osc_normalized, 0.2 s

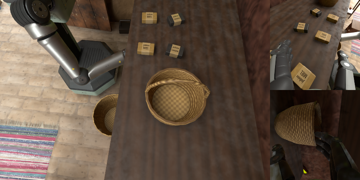R 730 -129 649, 96 16 -24, 24 4 97, 90, tips 0 -99 130, 23 8 147, 0 8 147, -23 8 147. L 543 91 895, 30 -73 -61, -92 -40 2, 126, tips 0 76 145, 23 -74 147, 0 -74 147, -23 -74 147. Camera 569 -704 1446, -7 36 -93, 99 12 -3

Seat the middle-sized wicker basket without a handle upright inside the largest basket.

[0.125, 0.012, -0.012, 0.000, 0.000, 0.000, -0.42, 0.000, 0.000, 0.000, 0.000, 0.000, 0.000, 0.000, 0.000, 0.000, 0.000, 0.000, 0.000, 0.000, 0.000, 0.000, 0.000, 0.000, 0.000, -1.00, 0.000, 0.000, 0.000, 0.000, 0.000, 0.000, 0.000, 0.000, 0.000, 0.000, 0.000, 0.000]
